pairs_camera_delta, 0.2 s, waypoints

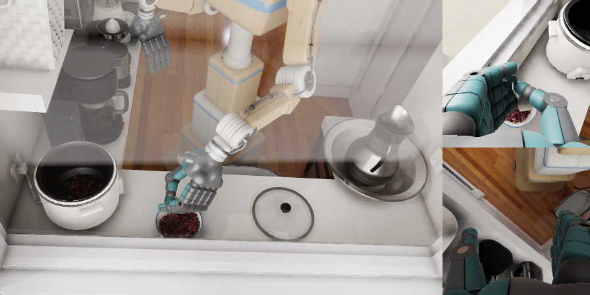R -312 -396 1760, -12 64 76, 69 61 -40, 156, tips 0 -96 181, 43 93 184, 14 93 184, -14 93 184, -43 93 184. L -131 154 1155, -62 75 23, -57 -64 51, 0, tips 0 11 177, 43 -8 183, 14 -8 183, -14 -8 183, -43 -8 183. Camera 1166, 12 -64 -76

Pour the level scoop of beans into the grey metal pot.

R: position x=+0 y=+0 z=+0 rotation rx=-0.1 ry=+0.0 rz=+0.0 | L: position x=+0 y=+0 z=+0 rotation rx=+0.2 ry=-0.4 rz=-0.1 thumb thumb_x=+0 thumb_y=-17 thumb_z=-8 index index_x=+0 index_y=+9 index_z=-4 middle middle_x=+0 middle_y=+10 middle_z=-4 ring ring_x=+0 ring_y=+9 ring_z=-5 little little_x=+0 little_y=+9 little_z=-4
